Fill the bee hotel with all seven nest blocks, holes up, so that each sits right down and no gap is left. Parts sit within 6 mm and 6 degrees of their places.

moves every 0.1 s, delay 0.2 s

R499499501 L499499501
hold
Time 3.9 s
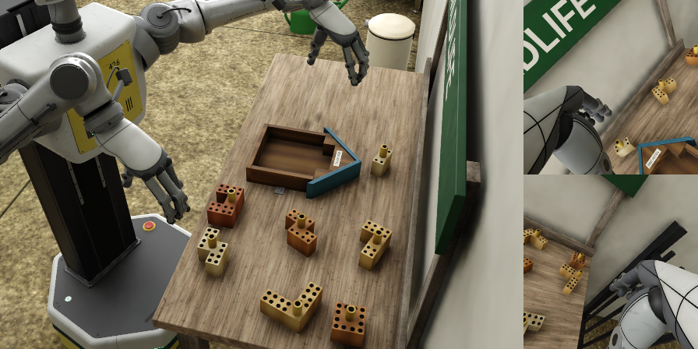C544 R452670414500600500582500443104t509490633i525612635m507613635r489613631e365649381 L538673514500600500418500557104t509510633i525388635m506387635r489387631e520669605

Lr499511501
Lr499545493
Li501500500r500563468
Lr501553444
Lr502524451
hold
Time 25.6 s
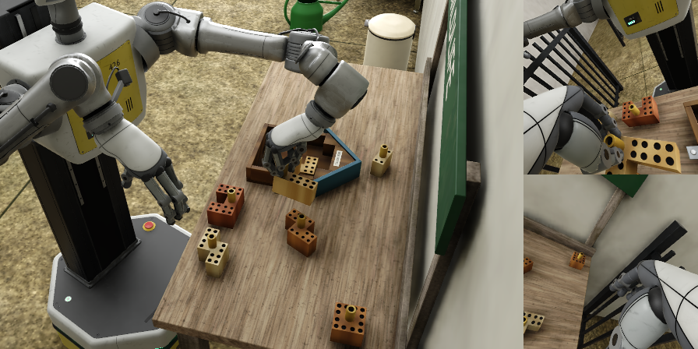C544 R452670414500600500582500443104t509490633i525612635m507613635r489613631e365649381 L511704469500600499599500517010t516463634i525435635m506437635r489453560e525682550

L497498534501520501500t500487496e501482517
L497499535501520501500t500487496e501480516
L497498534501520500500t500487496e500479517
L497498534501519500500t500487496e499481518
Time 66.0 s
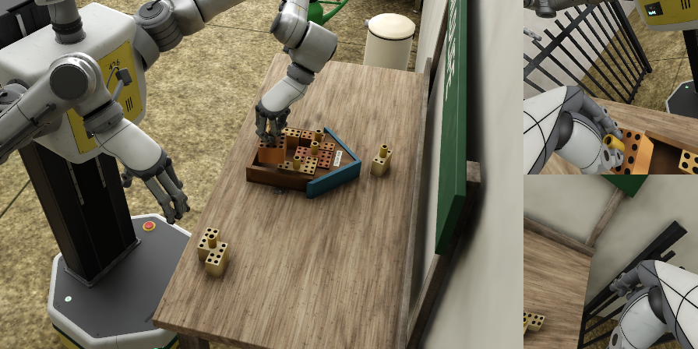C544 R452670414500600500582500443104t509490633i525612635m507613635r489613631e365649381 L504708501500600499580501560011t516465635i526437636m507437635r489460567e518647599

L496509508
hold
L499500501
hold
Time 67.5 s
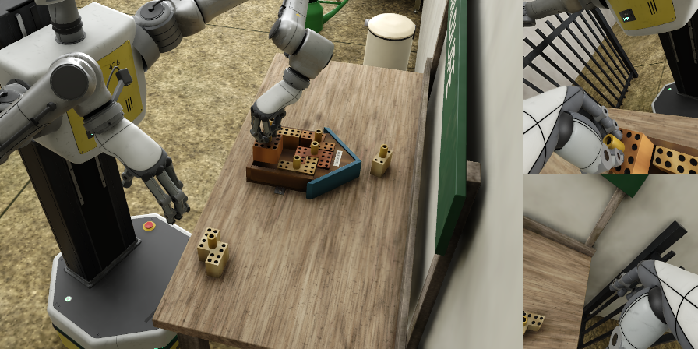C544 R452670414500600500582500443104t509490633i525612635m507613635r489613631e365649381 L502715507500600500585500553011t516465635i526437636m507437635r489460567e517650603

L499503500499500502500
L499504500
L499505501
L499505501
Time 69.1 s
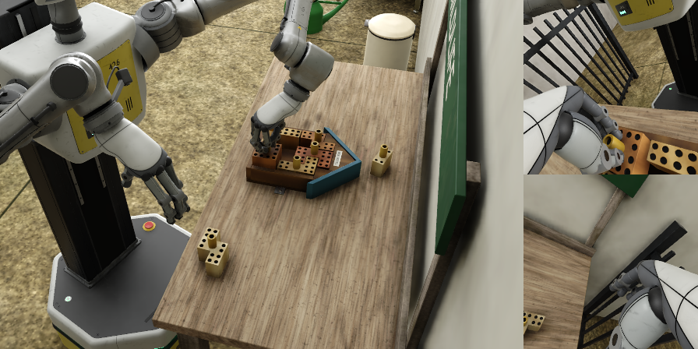C544 R452670414500600500582500443104t509490633i525612635m507613635r489613631e365649381 L501723507498600499585503552011t516465635i526437636m507437635r489460567e519653602

L499505501
L498505500
L498505500
L498505500
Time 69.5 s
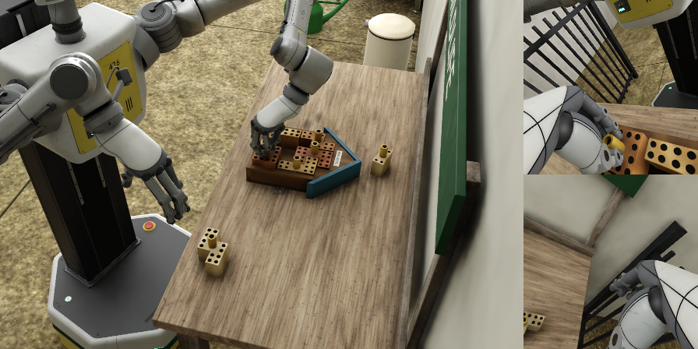C544 R452670414500600500582500443104t509490633i525612635m507613635r489613631e365649381 L501725507498600499585503552011t516465635i526437636m507437635r489460567e519654602

L499505500
L499505500
L498505500
hold
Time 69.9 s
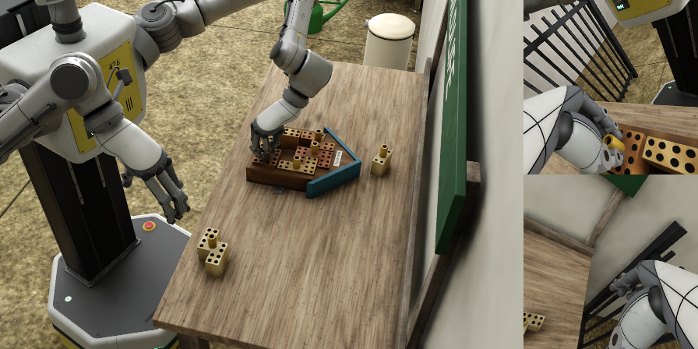C544 R452670414500600500582500443104t509490633i525612635m507613635r489613631e365649381 L501727507498600499585503552011t516465635i526438636m507438635r489460567e519655601

hold
L499499500
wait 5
L498500500t501493499i499504499m500501500r500501501
Lt500499500i500501500r500501500
Lt500500499i500499500m500499500r500499500
L499499500t500500499r500499499
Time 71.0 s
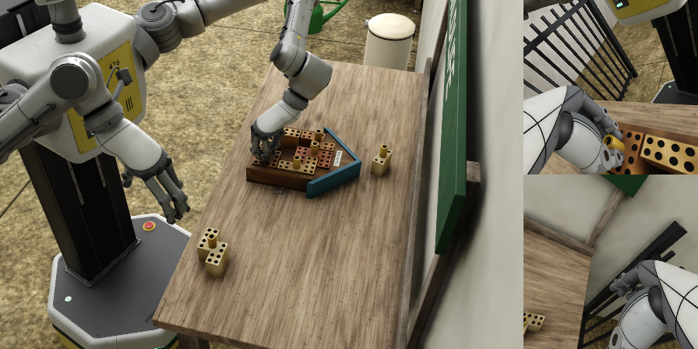C544 R452670414500600500582500443104t509490633i525612635m507613635r489613631e365649381 L501729507498600499585503552011t516466635i526438636m507438635r489461568e520656601

L499494501i500498500m500498500
L499487501t500501500m500498500
L499478500t499503500i500496500m500496500
L499474499t499506500i500491499m500493500r500499502
L496480492500499500500t499504500i500493499r500498503
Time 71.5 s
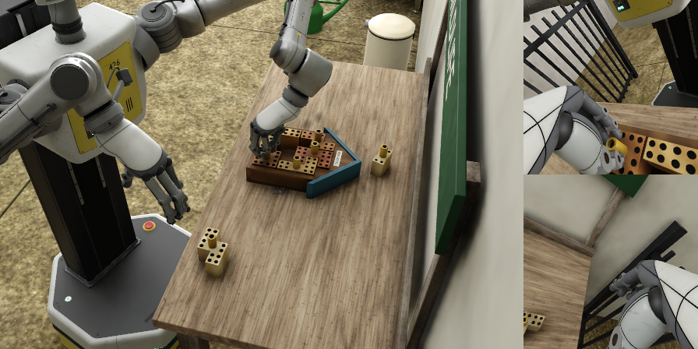C544 R452670414500600500582500443104t509490633i525612635m507613635r489613631e365649381 L501725507498600499585503552016t515468635i526436636m507436635r489460567e519655602

L492491484500497500500t500501499m500496500r500497504
L487497471500495500500t500498500e508497473
L482499460500493500500e510497464
L478499453500492499500e510497457
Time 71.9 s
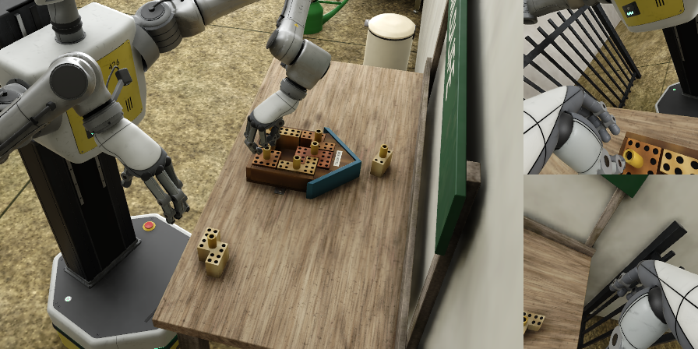C544 R452670414500600500582500443104t509490633i525612635m507613635r489613631e365649381 L499719502498600499584503555027t515472634i526428635m507429635r489458570e519653600

L477499451500492499500e508496454
L477499452500492499500e505493452
L478499452499491499500e503494453
L478499452499491500500e500493452
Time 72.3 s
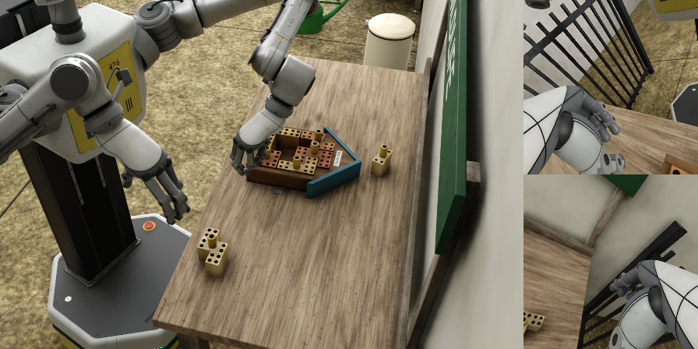C544 R452670414500600500582500443104t509490633i525612635m507613635r489613631e365649381 L491719483499600500577501563026t515470635i526428635m507429635r489457571e523651583

L477500451499491500500
L478500451499491499500
L478499452499491499500e491491450
L478499453499492499500e488490451
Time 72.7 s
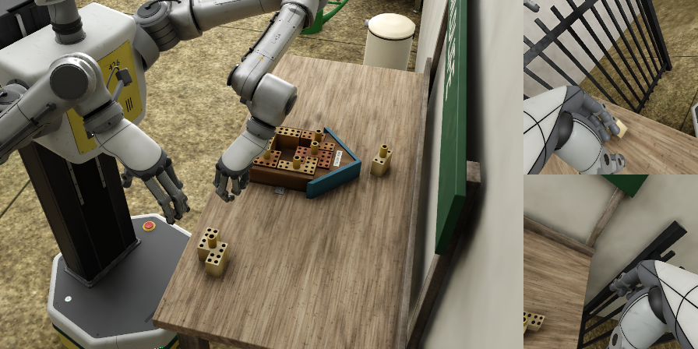C544 R452670414500600500582500443104t509490633i525612635m507613635r489613631e365649381 L482719462499600500569500572026t515470635i526428635m507429635r489457571e523647563

L479499455499492499500e486492453
L483502464499493500500e488497462
L489505475499495500500e491500473
L494507488
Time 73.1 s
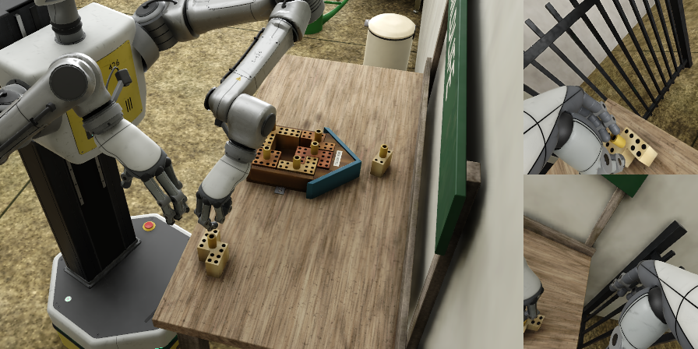C544 R452670414500600500582500443104t509490633i525612635m507613635r489613631e365649381 L473719443500600501560499580026t515470635i526428635m507429635r489457571e518643543

L498508496
L500505501
hold
hold
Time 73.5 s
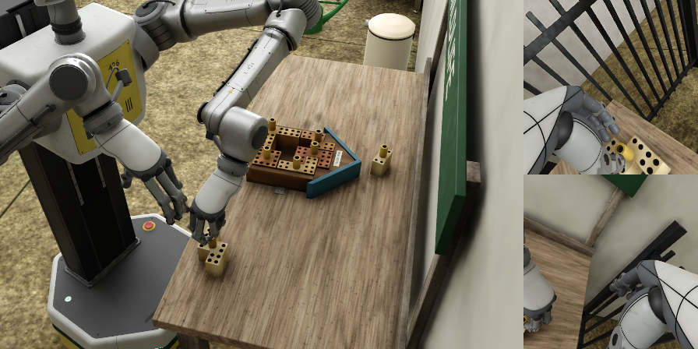C544 R452670414500600500582500443104t509490633i525612635m507613635r489613631e365649381 L471722438500600501558500582026t515470635i526428635m507429635r489457571e516643536

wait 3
L500500502
hold
L500499502
hold
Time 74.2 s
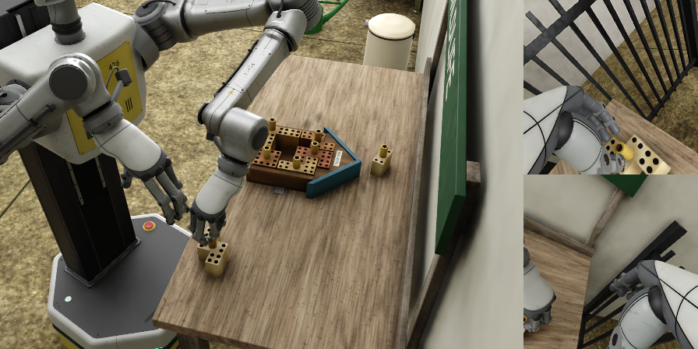C544 R452670414500600500582500443104t509490633i525612635m507613635r489613631e365649381 L472723438500600500558500582026t515470635i526428635m507429635r489457571e516643536

hold
L499507501t500497500i500502500m500501500
L499516501500499499500t501494500i500505500m500505500
L499520501
L499518501t501495500i500505500m500505500
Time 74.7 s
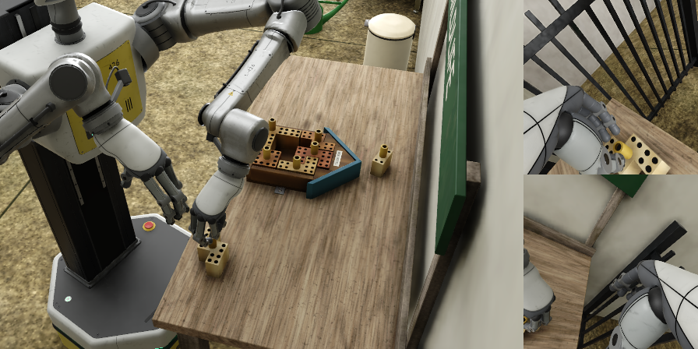C544 R452670414500600500582500443104t509490633i525612635m507613635r489613631e365649381 L472724438500600500558500582023t515469635i526429635m507429635r489457571e516644536

L500511502499500500500t501495500i500505500m500505500
L500504502t500500499i500505500m500505500
Lm500499500
Lt501493498i499502499m500502499
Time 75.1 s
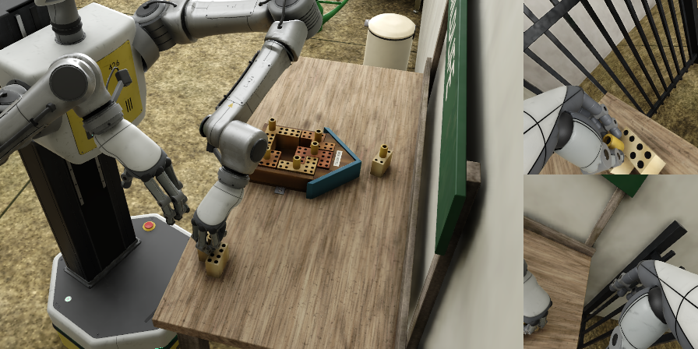C544 R452670414500600500582500443104t509490633i525612635m507613635r489613631e365649381 L472731438501600500557500582013t516464635i526435636m507435636r489457571e516647534

Lt501487497i498503498m500503498r500499497
Lt501488497r500500497
Lt501490497m500504498r500500497
Lt501491498i499505499r500500497
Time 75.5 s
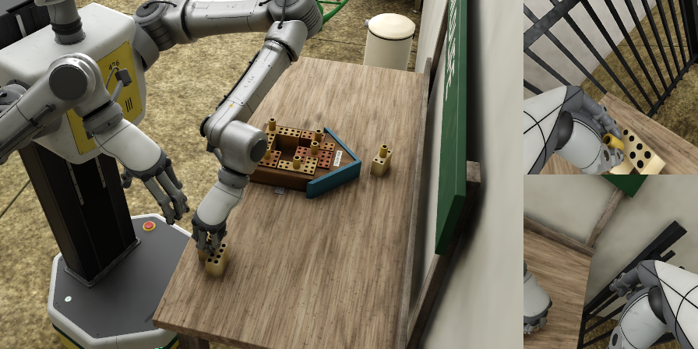C544 R452670414500600500582500443104t509490633i525612635m507613635r489613631e365649381 L472731438501600500557500582011t516463634i526435635m507435635r489456569e516647534

Lr500502499
Lr500502499
Lr500502499
Lr500502500
hold
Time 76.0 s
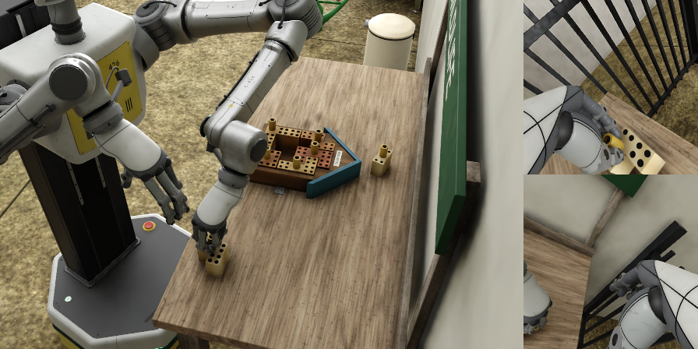C544 R452670414500600500582500443104t509490633i525612635m507613635r489613631e365649381 L472731438501600500557500582011t516463634i525435636m507435635r489458567e516647534

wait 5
L499495501
L500488502
L502476507e500488510
L505466514e501483518
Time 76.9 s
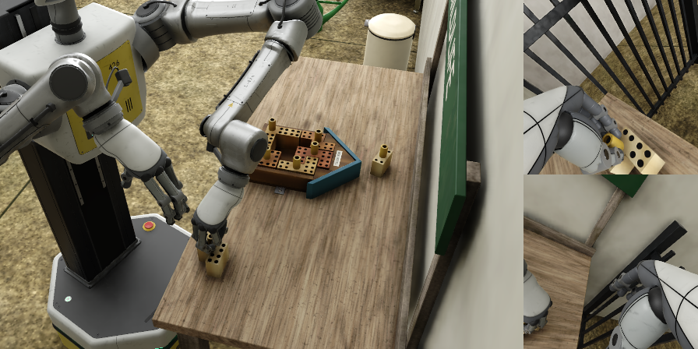C544 R452670414500600500582500443104t509490633i525612635m507613635r489613631e365649381 L472730438500600500557500582011t516463634i525435636m507435635r489460567e516647534

L511460525e503482529
L517459535e506485541
L520463541e507489548
L522468544e505492549
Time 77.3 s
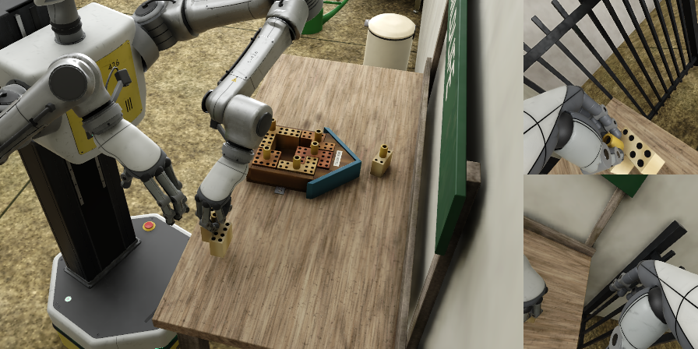C544 R452670414500600500582500443104t509490633i525612635m507613635r489613631e365648381 L475717445501600499557500582011t516463634i525435636m507435635r489460567e517641542

L522480544
L522490544501499500500
L522497545
L522498545e500506546
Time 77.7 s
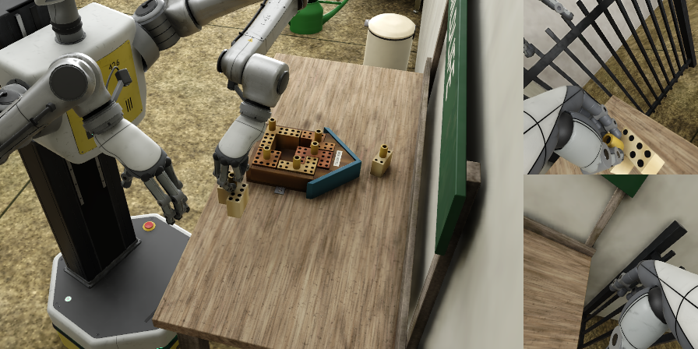C544 R452670414500600500582500443104t509490633i525612635m507613635r489613631e365649381 L484706462501600499557501582011t516463634i525435636m507435635r489460567e519636563

L522500545e497505545
L522500544e495506544
L522500544e494509543
L523499544e491507543
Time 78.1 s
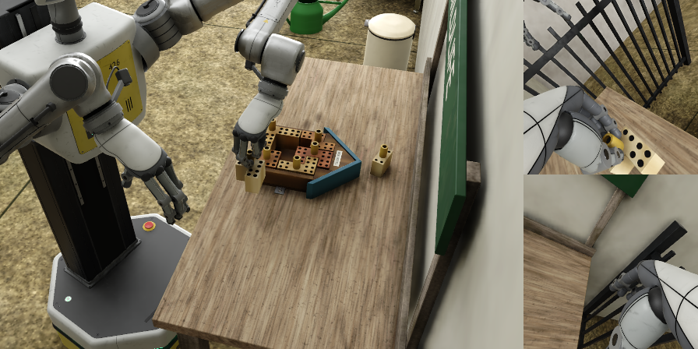C544 R452670414500600500582500443104t509490633i525612635m507613635r489613631e365649381 L493705480501600499556500583011t516463634i525435636m507435635r489460567e519638583

L523499544500499500500
L522500544
L522499544
L521499543
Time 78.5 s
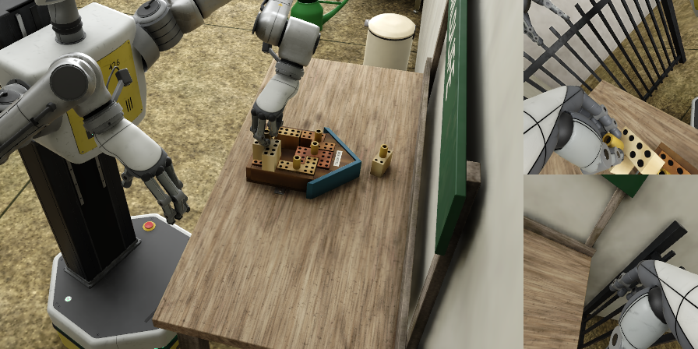C544 R452670414500600500582500443104t509490633i525612635m507613635r489613631e365649381 L502705497501600498555501583011t516463634i525435636m507435635r489460567e515641602

L518500538
L515501530
L509505518
L504510508e499500501
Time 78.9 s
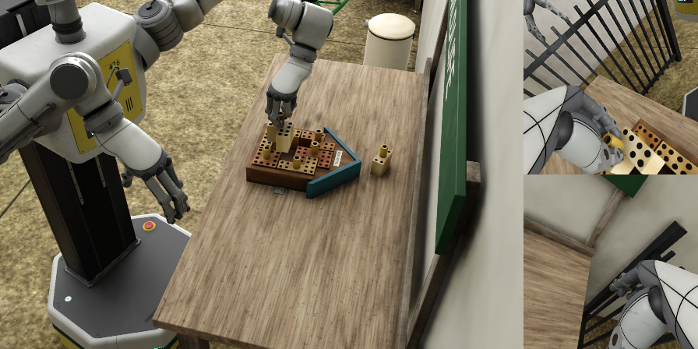C544 R452670414500600500582500443104t509490633i525612635m507613635r489613631e365649381 L511706514501600498555501583011t516463634i525435636m507435635r489460567e508644617

L500516502
L499519500
L499516500
L499509501
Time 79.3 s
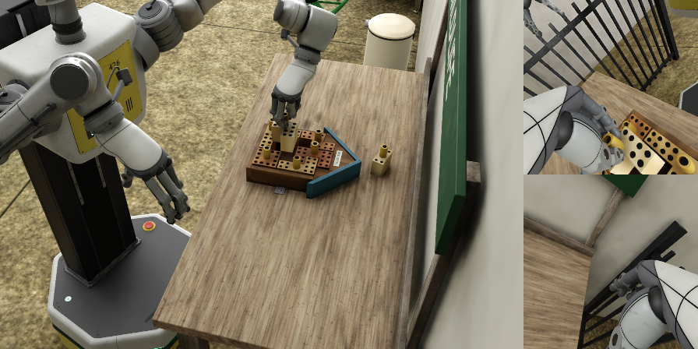C544 R452670414500600500582500443104t509490633i525612635m507613635r489613631e365649381 L513711517500600499555501583011t516463634i525435636m507435635r489460567e507645620

hold
hold
hold
L499499500
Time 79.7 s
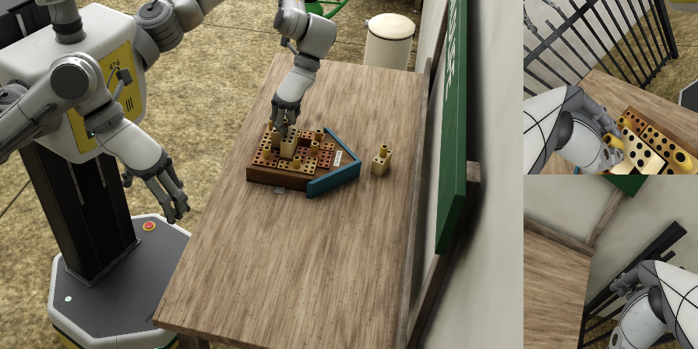C544 R452670414500600500582500443104t509490633i525612635m507613635r489613631e365649381 L513715517500600499555501583011t516463634i525435636m507435635r489460567e507647619

hold
L498499499
hold
hold
hold
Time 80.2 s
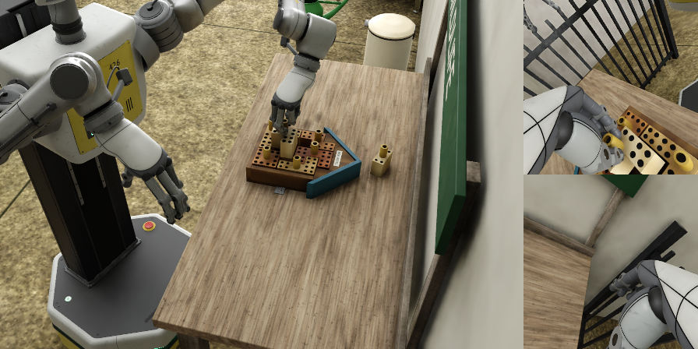C544 R452670414500600500582500443104t509490633i525612635m507613635r489613631e365649381 L512715517501600499555500583011t516463634i525435636m507435635r489460567e508647619

hold
L499500500501499501500
L500502500502499501500
L500504500502500501500
L499504501
L499504501
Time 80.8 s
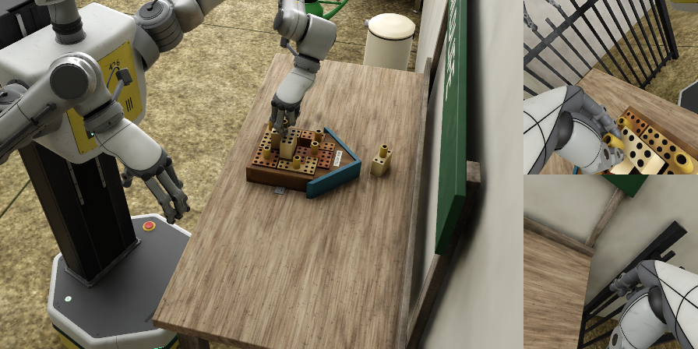C544 R452670414500600500582500443104t509490633i525612635m507613635r489613631e365649381 L512715517500600500555500584011t516463634i525435636m507435635r489460567e508647618

L499505500
L499505500
L499505500
L499504501
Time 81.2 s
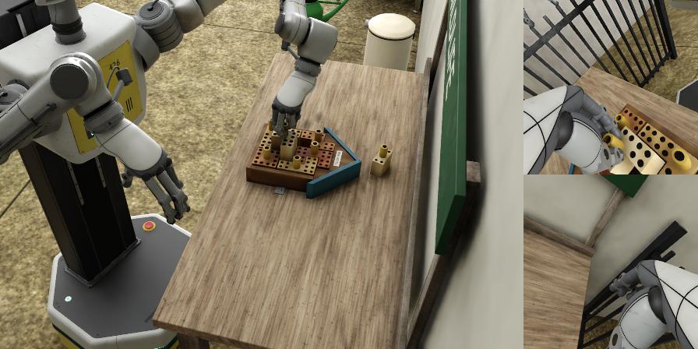C544 R452670414500600500582500443104t509490633i525612635m507613635r489613631e365649381 L513718517499600501555499583011t516463634i525435636m507435635r489460567e509647618

L499504501
L499504500
L498505500
L498505500
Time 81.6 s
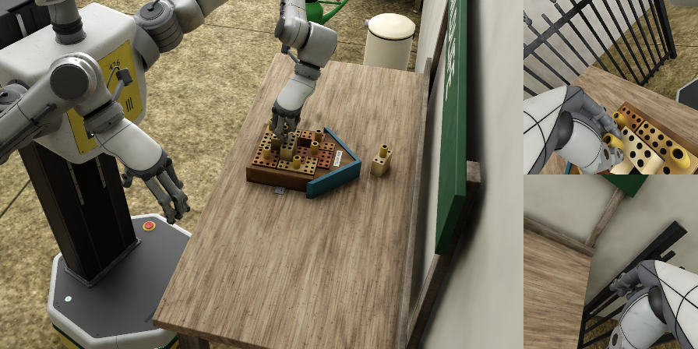C544 R452670414500600500582500443104t509490633i525612635m507613635r489613631e365649381 L513720517499600501555499583011t516463634i525435636m507435635r489460567e509648618

L499505500
L499505500
L499505501
L498504501
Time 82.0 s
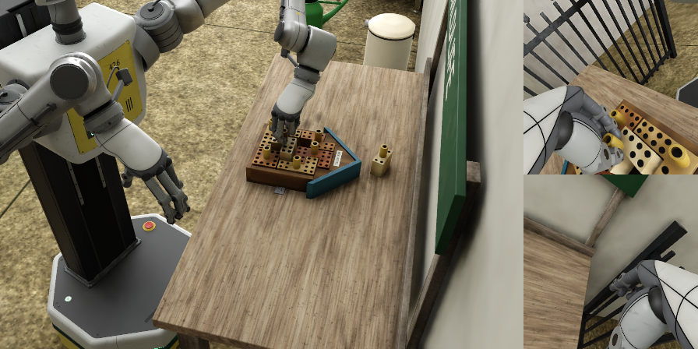C544 R452670414500600500582500443104t509490633i525612635m507613635r489613631e365649381 L512723517499600501555499583011t516463634i525435636m507435635r489460567e510649617

L498504500
L499504500
L499505500
L499505500
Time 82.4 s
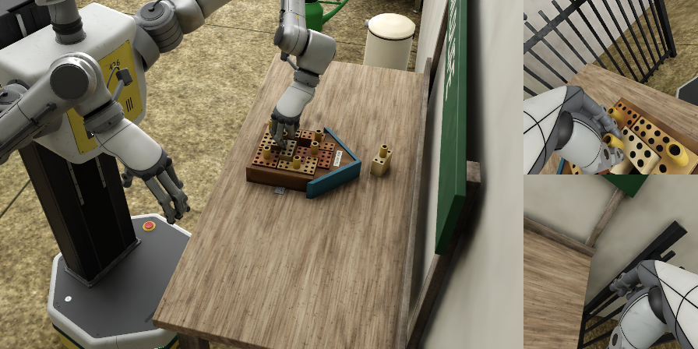C544 R452670414500600500582500443104t509490633i525612635m507613635r489613631e365649381 L512725517499600501555499583011t516463634i525435636m507435635r489460567e510650617

L498505500
L499504501
L499504501
hold
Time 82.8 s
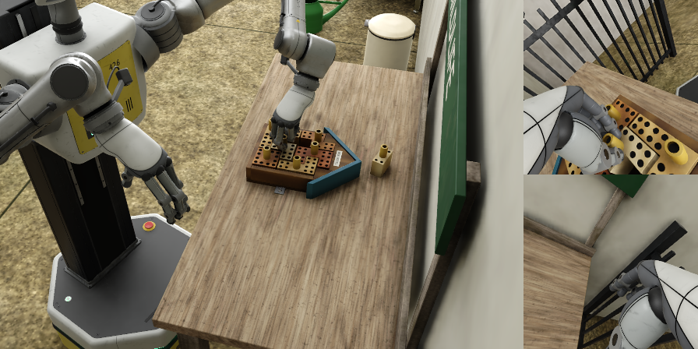C544 R452670414500600500582500443104t509490633i525612635m507613635r489613631e365649381 L512728516499600501555499583011t516463634i525435636m507435635r489460567e511651616

hold
L499501500t501493498i499504499m500503499r500501501
Lt500498500i500501500m500501500
Lt500501500i500499500m500499500r500499500
L499499500r500499499
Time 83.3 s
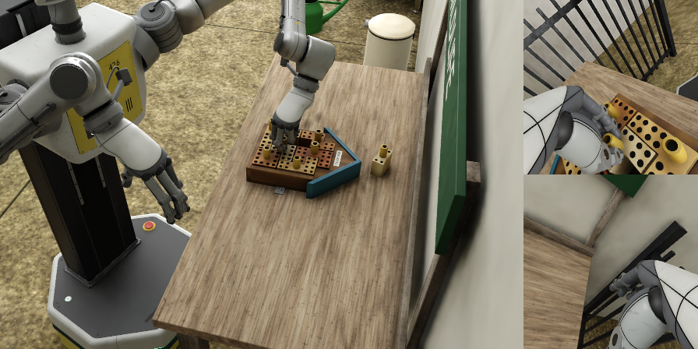C544 R452670414500600500582500443104t509490633i525612635m507613635r489613631e365649381 L512729516499600501555499583011t516463634i525435636m507435635r489461567e511651616

L499494501i500499500m500499500
L499487501t500501500i500499500m500499500
L499478500t500503500i500497500m500497500e497490501
L500473500500499500500t499507500i500494500m500493500r500499502
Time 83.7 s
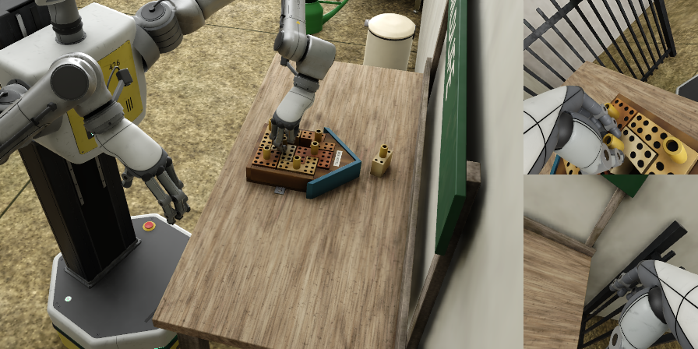C544 R452670414500600500582500443104t509490633i525612635m507613635r489613631e365649381 L512728517499600501555499583015t516464635i526433636m507434635r489460567e511651616

L505480500500495500500i500495500m500495500r500498503
L512491499500490500500t500503500i500498500m500498500r500498503
L519497499500485500500r500498503
L522499498500482500500
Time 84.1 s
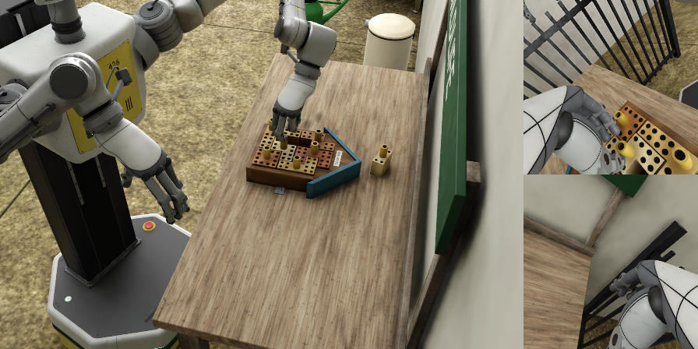C544 R452670414500600500582500443104t509490633i525612635m507613635r489613631e365649381 L514719516499600501551500586026t515471635i526428636m507428635r489459569e509648618

L523499498500481500500
L523499498499481499500
L524499499499481499500
L524499499500480499500
